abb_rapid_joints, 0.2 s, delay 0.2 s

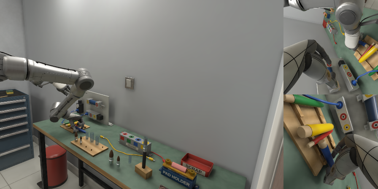R joints 81 24 -126 108 24 -81 109, 573 -74 14, 17 -44 -88, 96 26 5, 16, tips 16 28 122, 17 73 124, 7 47 80, -11 43 71. L joints 68 62 -85 133 23 -41 13, 582 80 244, 64 2 -77, -4 100 0, 13, tips 16 -29 122, 18 -71 123, 7 -47 80, -10 -44 71. Torso joints 810. Base. Camera -74 -1110 567, 78 59 -22, 61 -79 6
T_ROB_R: MoveAbsJ [80.7,24.2,-125.8,107.9,24.0,-81.1,109.3], vmax, fine, tool0;
T_ROB_R: g_MoveTo 16.2;
T_ROB_R: Set_thumb [16.0,27.9,121.7];
T_ROB_R: Set_index [17.4,73.3,123.6];
T_ROB_R: Set_middle [6.6,47.2,80.1];
T_ROB_R: Set_ring [-10.8,43.0,70.9];
T_ROB_L: MoveAbsJ [67.6,62.5,-85.5,132.7,22.5,-41.2,13.1], vmax, fine, tool0;
T_ROB_L: g_MoveTo 13.3;
T_ROB_L: Set_thumb [16.2,-29.5,122.2];
T_ROB_L: Set_index [18.1,-71.3,123.3];
T_ROB_L: Set_middle [7.0,-46.7,80.0];
T_ROB_L: Set_ring [-10.4,-43.7,71.4];
Set_torso [809.6];
Set_base [0.0,0.0,0.0];

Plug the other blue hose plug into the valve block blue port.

T_ROB_R: g_MoveTo 6.0;
T_ROB_R: Set_thumb [16.5,34.7,122.7];
T_ROB_R: Set_index [18.2,64.9,123.6];
T_ROB_R: Set_middle [6.5,47.4,80.4];
T_ROB_R: Set_ring [-10.8,43.0,70.4];
T_ROB_L: g_MoveTo 13.4;
T_ROB_L: Set_thumb [15.9,-29.7,122.2];
T_ROB_L: Set_index [17.9,-71.2,123.1];
T_ROB_L: Set_middle [7.0,-47.2,79.7];
T_ROB_L: Set_ring [-10.4,-43.9,70.7];
